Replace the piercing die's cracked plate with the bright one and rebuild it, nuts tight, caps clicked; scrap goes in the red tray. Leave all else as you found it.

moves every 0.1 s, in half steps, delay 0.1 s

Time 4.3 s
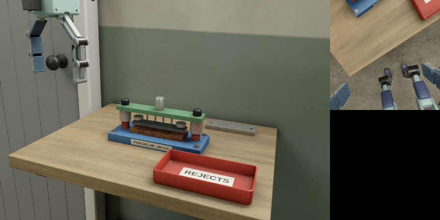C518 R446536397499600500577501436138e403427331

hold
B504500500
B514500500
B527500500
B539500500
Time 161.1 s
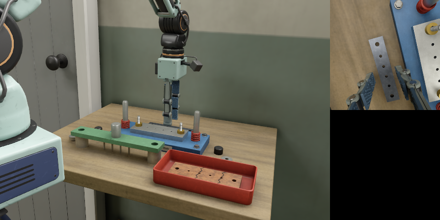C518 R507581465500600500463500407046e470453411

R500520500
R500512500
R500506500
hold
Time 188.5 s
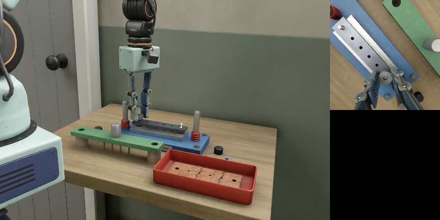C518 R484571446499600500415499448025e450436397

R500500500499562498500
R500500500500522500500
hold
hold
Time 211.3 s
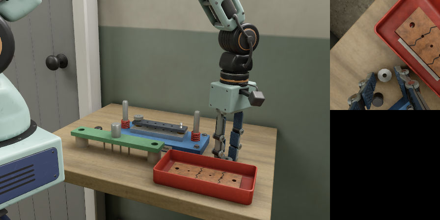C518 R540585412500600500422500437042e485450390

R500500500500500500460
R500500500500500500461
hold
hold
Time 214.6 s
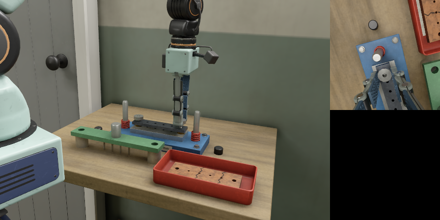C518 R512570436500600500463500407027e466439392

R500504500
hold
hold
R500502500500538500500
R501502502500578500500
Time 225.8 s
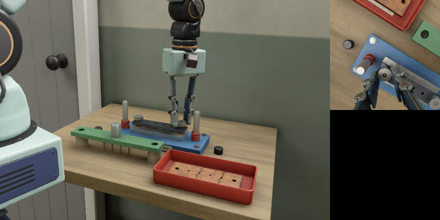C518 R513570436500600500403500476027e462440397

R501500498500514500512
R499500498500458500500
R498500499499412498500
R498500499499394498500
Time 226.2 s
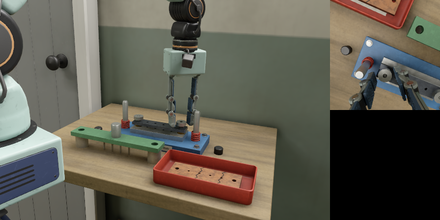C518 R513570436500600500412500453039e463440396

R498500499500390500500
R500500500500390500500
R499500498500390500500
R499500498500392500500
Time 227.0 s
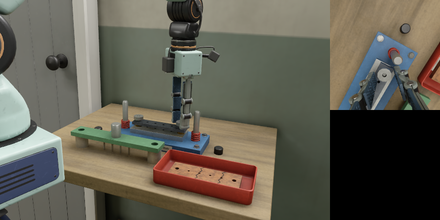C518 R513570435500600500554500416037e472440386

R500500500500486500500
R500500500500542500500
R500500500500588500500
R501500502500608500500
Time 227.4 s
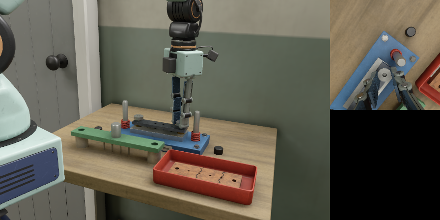C518 R512570435500600500533500405025e470439388

R501500502500612500500
R502500501500610500500
R502500501502610499500
R502500499502610499500
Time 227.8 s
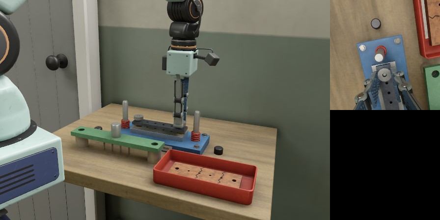C518 R512570436500600500451500413025e466440393

R502500499500610500500
R504500499500608500500
R504500499499602498500e484502517
R501500498499562498500
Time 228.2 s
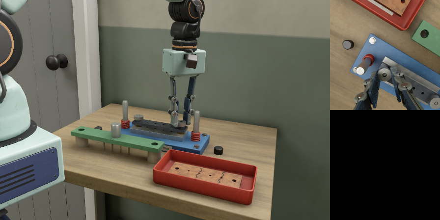C518 R513571437500600500403500476025e462440398

R501500498500514500514
R499500498500458500500
R499500498499412498500
R498500499499392498500
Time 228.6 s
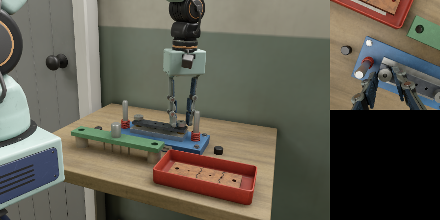C518 R513571436500600500412500453039e463440396

R498498499500392500500
R499498498500390500500
R499500498498392501500
R499502498498390501500
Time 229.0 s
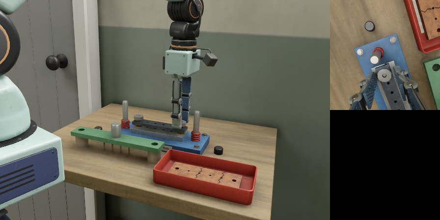C518 R512570436500600500476500403039e467439391

R499502498500392500500
R501500496500390500500
R501498498500398500461
R500500500500436500500
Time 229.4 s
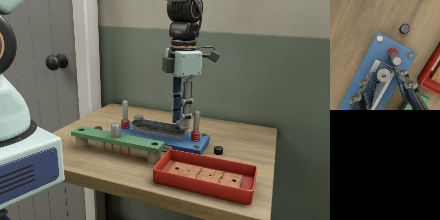C518 R513570435500600500554500416038e471439386

R500502500500486500500
R500502500500544500500e497500505
R500502500500588500500
R500500500500608500500
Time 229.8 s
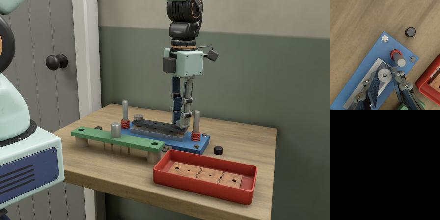C518 R512570436500600500532500405027e470439387

R500500500501610502500
R500500500500610500500
R500500500500612500500
R501500502500612500500
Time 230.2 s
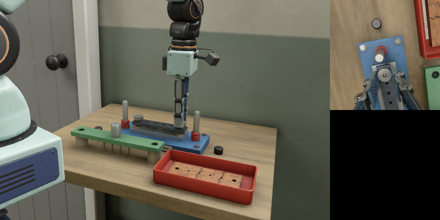C518 R512570436500600500452500412027e466439393

R502500499500612500500
R502500499502608499500
R502500499499600498500
R502500499499562498500
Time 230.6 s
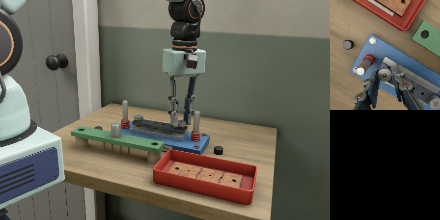C518 R513570436500600500403500475027e462440398

R502500499499522498500
hold
hold
R499500498500454500512
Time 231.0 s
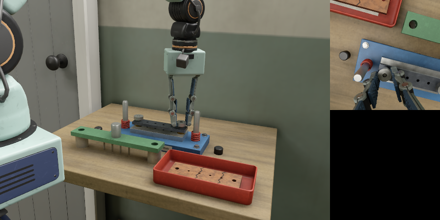C518 R513571436500600500401500485027e461440399

R499500498500408500500e520496475
R498500499499392498500
R498500499499392498500
R498500499500390500500
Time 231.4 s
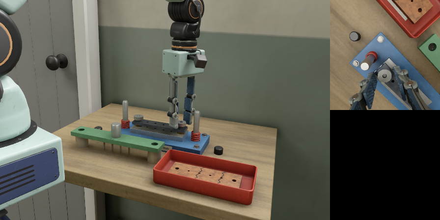C518 R512571436500600500438500421039e465440394

R499500498500390500500
R499500498500390500500
R499500498498392501500
R501500498498392501500
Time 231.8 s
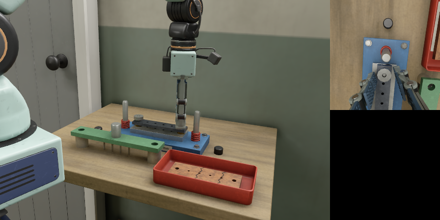C518 R512571435500600500518500402039e469439389

R501500498500400500461e525502474
R501500498500436500500
R500500500500486500500
R501500502500542500500
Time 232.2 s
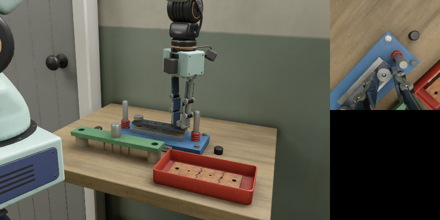C518 R512571435500600500560500420026e472440385

R500500500500588500500
R501500502500608500500
R501500502500612500500
R502500501502610499500
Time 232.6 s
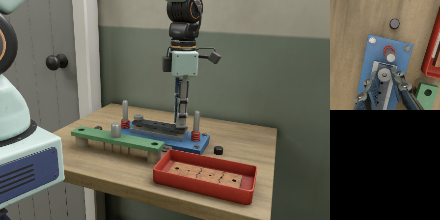C518 R512571436500600500491500400025e468439390

R502500501502610499500
R502500499502610499500
R504500499500608500500
R504500499500608500500
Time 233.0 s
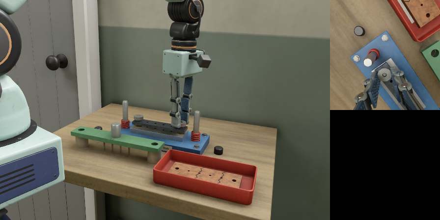C518 R513571436499600500420500440025e464440396

R504500499499602498500
R501500498499566498500
R501500498499514498514
R499500498499456498500
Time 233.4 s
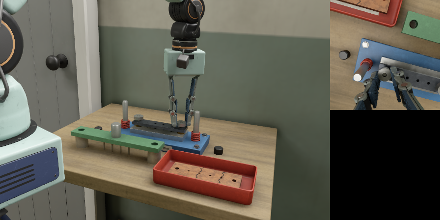C518 R513571436500600500401500483028e461440399

R498500499500412500500e520496475
R498500499500394500500
R499498498500392500500
R498498499500390500500
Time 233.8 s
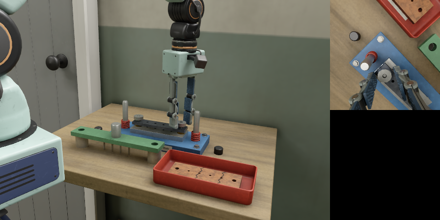C518 R513571436500600500439500421039e465440393

R499500498500392500500
R499502498500392500500
R499500498500390500500
R501500498500392500500
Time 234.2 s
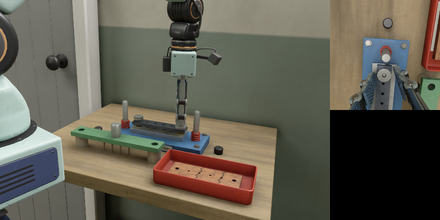C518 R512571435500600500518500402039e470439389

R501500498498400501461
R499502498498436501500
R500500500500486500500
R498500501502544499500
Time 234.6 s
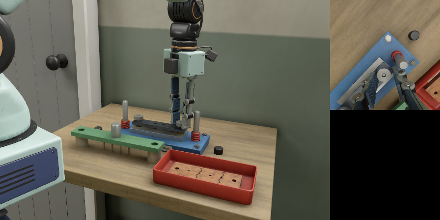C518 R512571435500600500560500420028e472440386

R500500500500588500500e488498514
R501500502500606500500
R501500502500612500500
R502500501500612500500
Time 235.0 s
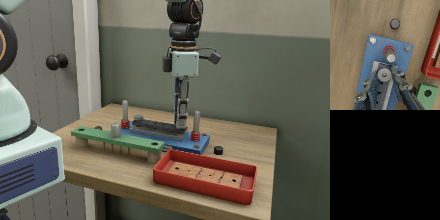C518 R512571436500600500491500400027e469440390

R502500501500610500500
R502500499500610500500
R502498499499610498500
R504498499499608498500
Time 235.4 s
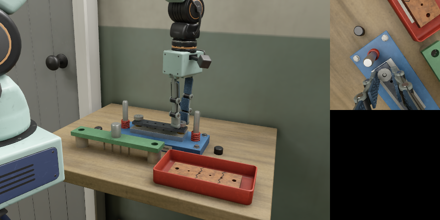C518 R513571436499600500420500440027e464440396

R504498499499602498500
R503498497499562498500
R501498498499514498512
R499498498499458498500
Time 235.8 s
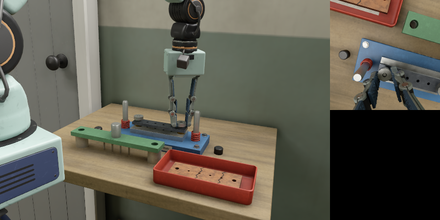C518 R513571436500600500401500483029e461440399

R498500499500412500500e518496476
R498502499500394500500
R499500498500390500500
R498498499500390500500
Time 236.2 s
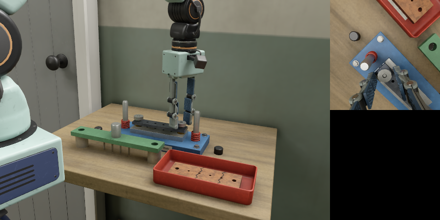C518 R513571436500600500439500421039e465440394

R499500498500392500500
R501500498500392500500
R499500498500392500500
R499500498498390501500
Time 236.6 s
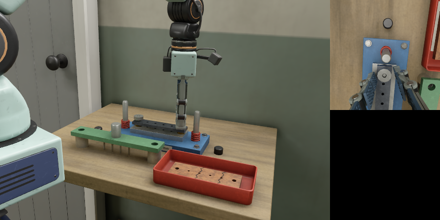C518 R512571435500600500518501402039e469439389

R501500498498400501461e524502476
R501500498500438500500
R499502498500486500500
R499502498500542500500
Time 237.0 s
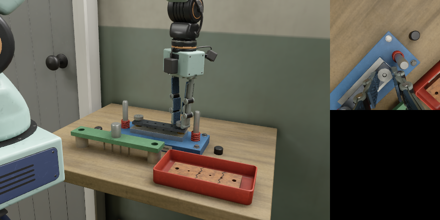C518 R512571435500600500561500420027e473440386

R500502500500588500500
R501500502500608500500
R502500501500612500500
R502500501500612500500
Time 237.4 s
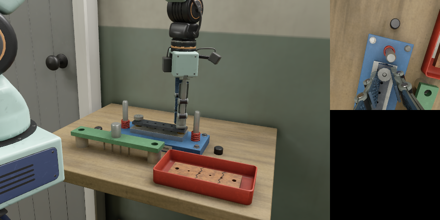C518 R512571436500600500491500400025e468440390

R502500501500612500500
R504500501499612498500
R504500499499610498500
R504500499499610498500
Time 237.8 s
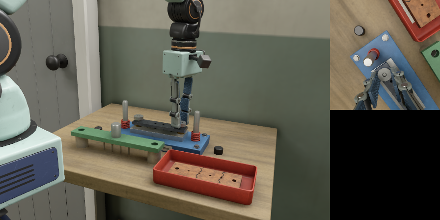C518 R512571436500600500421500439025e464440396

R504500499500604500500
R503500497500564500500e492500509
R501500498499522498500
hold
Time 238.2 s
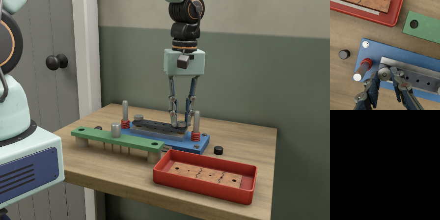C518 R513571437500600500401500485025e462440398

hold
R501500496499454498514
R499500496499408498500
R499500496500392500500
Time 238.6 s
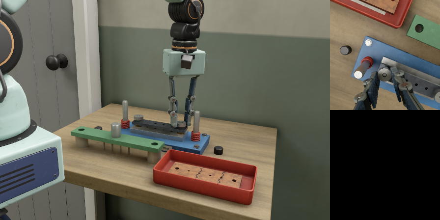C518 R513571436500600500412500453034e463440396

R498500501500390500500
R498500501500390500500
R499498498498390501500
R499498496498392501500
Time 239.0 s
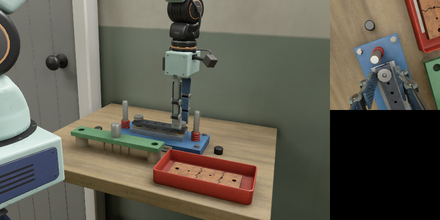C518 R512571436500600500476500403039e467439392

R499500498500390500500
R501500498500392500500e525502472
R501500498500400500461
R501502498500440500500
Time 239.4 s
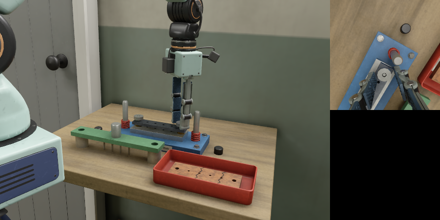C518 R513571435500600500554500416039e472440386

R500502500500486500500
R499500502500542500500
R500500500500588500500
R500500500500608500500
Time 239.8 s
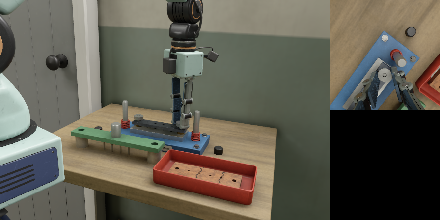C518 R512571436500600500533500406027e471440388

R501500502500612500500
R501500502502610499500
R502500501502610499500
R502500499502610499500
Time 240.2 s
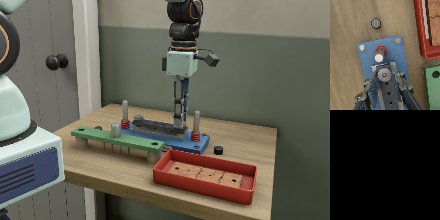C518 R512571436500600500451500413027e466440393

R502500499500608500500
R504500499500610500500
R504500499499602498500e484502517
R502500499499564498500
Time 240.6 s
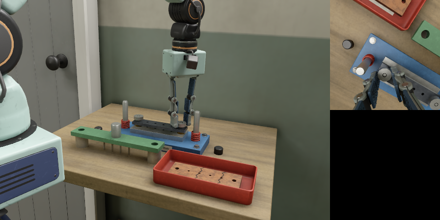C518 R513571436499600500403500476027e462440398

R501500498499514498512
R499500498499458498500
R498500499500412500500
R498500499500394500500
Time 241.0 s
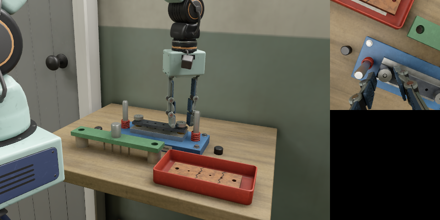C518 R513571436500600500412500453039e464440396

R498500499500390500500
R498498499500392500500
R499500498500392500500
R501500498500392500500
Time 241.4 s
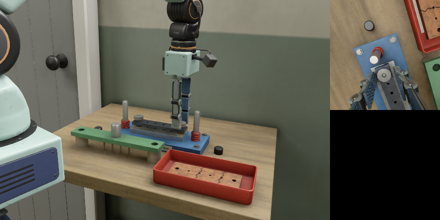C518 R512571436500600500476500403039e467439391

R501500498498390501500
R499500498498392501500
R499500498500400500461
R501500498500436500500
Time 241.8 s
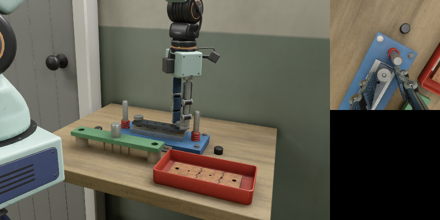C518 R512571435500600500554500416037e472440387

R500500500500486500500
R501502502500544500500
R500502500500588500500
R501500502500606500500e484500517
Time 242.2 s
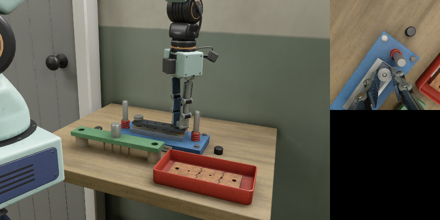C518 R512571435500600500533500405025e470440388

R501500502500612500500
R502500501502612499500
R502500501502608499500
R502500499502608499500
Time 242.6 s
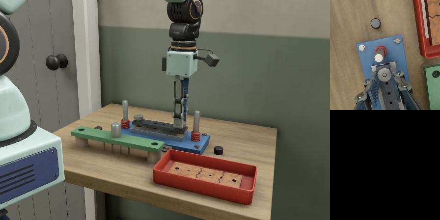C518 R512571436500600500451500413025e466440393

R504500499502610499500
R504500499499608498500
R504500499499602498500
R501500498499564498500
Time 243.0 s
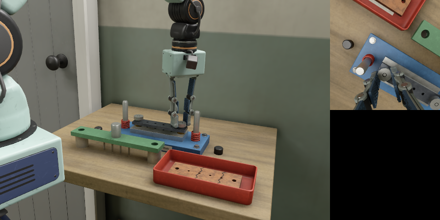C518 R513571437500600500403500475025e462440398

R501500498499514498514
R499500498500458500500
R499500498500412500500
R498500499499394498500
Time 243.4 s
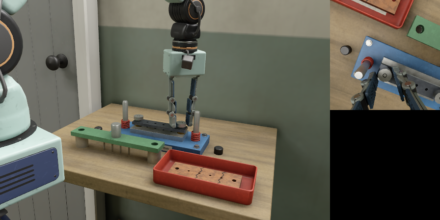C518 R513571436499600500412500453039e463440397

R498500499499390498500
R498500499500390500500e525498474
R499500498498392501500
R501500498500392500500
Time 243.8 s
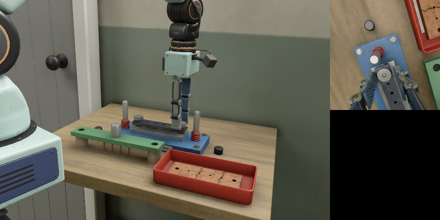C518 R512571436500600500476500403039e468439391

R499500498500392500500
R501500496500392500500
R501500498498398501461
R500500500498438501500
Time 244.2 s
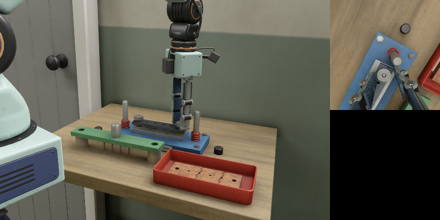C518 R513571435500600500554500416039e472440387

R500500500500486500500
R498500501500542500500
R500500500500588500500
R500500500500608500500
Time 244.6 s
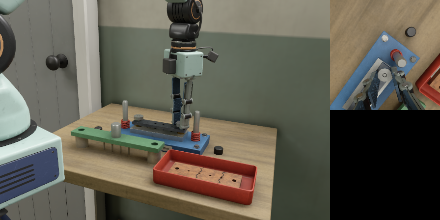C518 R512571436500600500532500405027e470440388

R500500500502610499500
R500500500502610499500e484500517
R501500502502612499500
R502500499502610499500
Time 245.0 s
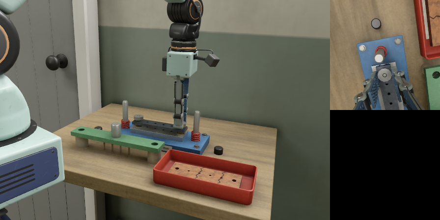C518 R512571436500600500451500413027e466440393

R502500499502610499500
R502500499500610500500
R502500499499602498500
R502500499499564498500
